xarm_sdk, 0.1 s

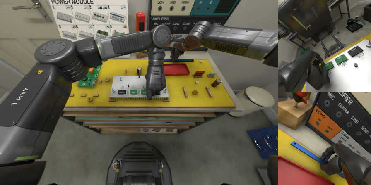R 674 -219 26, 0 0 -100, 100 0 0, 9, tips 15 35 124, 24 59 125, 6 59 125, -10 40 64, -21 39 57. L 412 -43 42, 0 7 -100, 100 4 0, 9, tips 17 -31 106, 18 -63 108, 7 -45 63, -10 -43 56, -22 -42 51. Base. Head 0 45. Camera 181 -1 410, 54 0 -84, 0 -100 0
right.set_servo_cartesian([674.3, -219.4, 26.3, 180.0, -0.2, 90.0])
right.set_gripper_position(83)
right.move_thumb(15.2, 34.5, 123.7)
right.move_index(23.8, 58.8, 125.0)
right.move_middle(6.2, 59.0, 124.6)
right.move_ring(-9.8, 40.2, 63.7)
right.move_little(-21.3, 39.1, 57.2)
left.set_servo_cartesian([411.7, -42.9, 41.9, -179.9, -4.0, 92.2])
left.set_gripper_position(75)
left.move_thumb(17.4, -30.6, 106.3)
left.move_index(17.8, -62.9, 107.7)
left.move_middle(6.5, -45.4, 62.7)
left.move_ring(-10.1, -43.1, 55.7)
left.move_little(-22.0, -41.7, 51.0)
base.move(0.0, 0.0, 0.0)
head.move(0.0, 45.0)

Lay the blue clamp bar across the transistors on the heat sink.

right.set_servo_cartesian([673.9, -219.6, 25.1, 180.2, -0.1, 90.0])
right.set_gripper_position(0)
right.move_thumb(17.2, 49.0, 118.9)
right.move_index(22.5, 51.1, 122.0)
right.move_middle(5.5, 51.7, 121.3)
right.move_ring(-9.8, 40.2, 60.7)
right.move_little(-20.3, 40.1, 54.2)
left.set_servo_cartesian([411.7, -43.1, 41.0, -179.9, -4.1, 92.1])
left.set_gripper_position(0)
left.move_thumb(16.8, -34.7, 104.1)
left.move_index(18.9, -56.3, 104.8)
left.move_middle(6.5, -45.5, 62.7)
left.move_ring(-10.1, -43.3, 55.3)
left.move_little(-21.6, -41.8, 51.2)
base.move(0.0, -0.1, 0.0)
